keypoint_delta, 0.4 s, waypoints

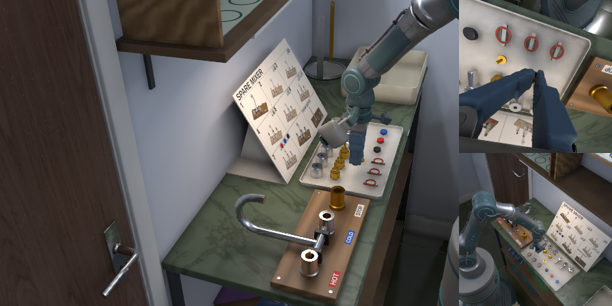R 288 864 1246, 0 100 0, -41 0 -91, 4. Base. Camera 924, -4 55 84, 100 8 0

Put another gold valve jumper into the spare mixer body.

R427457369499500494503499502 B500500500
